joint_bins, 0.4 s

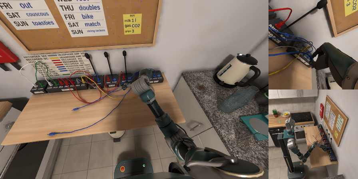R joints 20 12 -26 113 -28 -83 20, 587 -154 1043, 33 -43 -84, 92 -4 38, 0, tips 14 36 124, 16 58 126, 7 44 66, -10 42 59, -21 41 53. Torso joints 813. Base. Head -7 52. Camera 128 -12 1528, 62 -7 -78, -12 -99 0

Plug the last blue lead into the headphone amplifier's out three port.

123 133 150 126 142 140 174 0 128 128 128 128 128 128 128 128 128 128 128 128 128 128 128 128 128 128 128 128 128
